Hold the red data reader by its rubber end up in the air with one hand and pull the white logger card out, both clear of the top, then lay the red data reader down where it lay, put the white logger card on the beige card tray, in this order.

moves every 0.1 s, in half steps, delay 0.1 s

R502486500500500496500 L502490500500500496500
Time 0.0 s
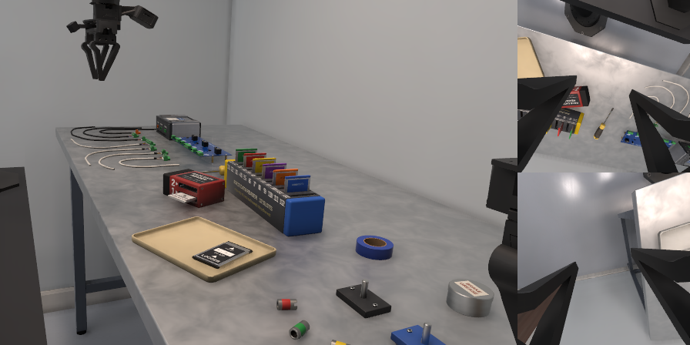C514 R541538291497600500455499589066 L421520496498600500455499589066

R490486519501492492500 L521508489505496489500
R470486552500480484500 L551536475512488480500
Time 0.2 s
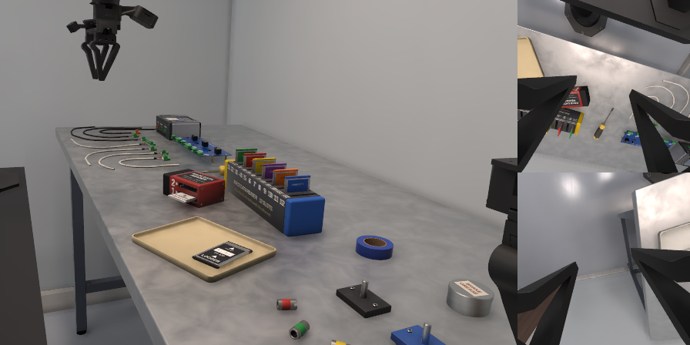C514 R541538291497600500455499589066 L421520497498600500455499589066

R450486585501468478500 L580566460517482474500
R439484606501460474500 L596588448520480469500
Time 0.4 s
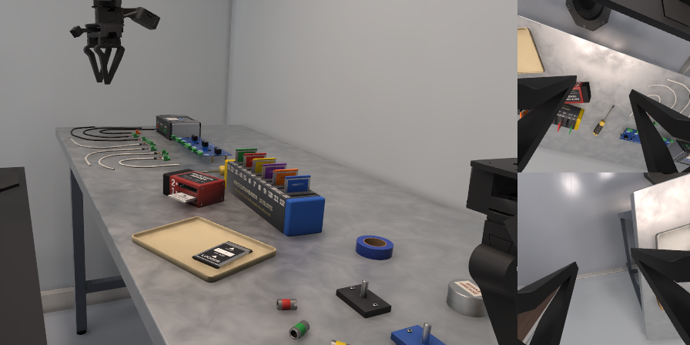C514 R539538295500600500451500587066 L425523495504600504450499587066

R435486609501460472500 L602594447522478469500
R434490603501460472500 L604596447522478467500
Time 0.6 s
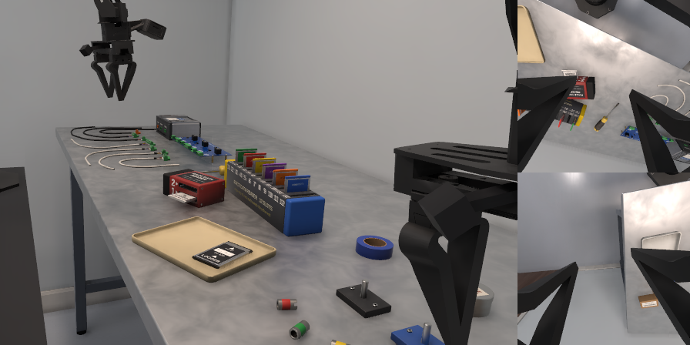C514 R534538303506600501442503581066 L433530491511599510444498583066

R434492601502462471500 L601596449522480469500
R434492601503460473500 L595594452520482469500
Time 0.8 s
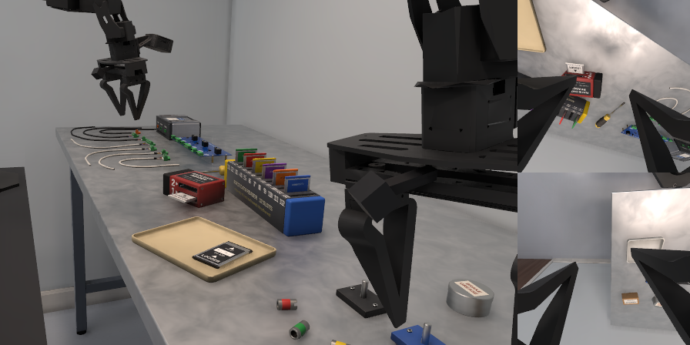C514 R529538312512599501433507574066 L441538487518597517438498579066

R434492601503460473500 L585590455519484473500
R434490601501460474500 L578584460517486476500
